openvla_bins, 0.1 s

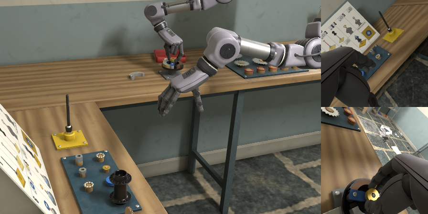R 57 -221 2018, -4 90 43, 89 23 -39, 21, tips 14 29 124, 22 64 126, 5 65 125, -12 43 56, -28 41 51. L 61 5 1317, -5 90 43, 99 -1 14, 96, tips 15 12 123, 26 -105 124, 5 -106 125, -16 -106 122, -40 -102 103. Base. Camera 1524, 5 -90 -43

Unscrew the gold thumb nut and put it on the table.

128 128 127 128 131 129 57 128 128 128 128 128 128 128 128 128 128 128 128 128 128 128 128 128 128 128 128 128 255 128 128 128 128 128 128 128 128 128 128 128 128 128 128 128 128 128 128
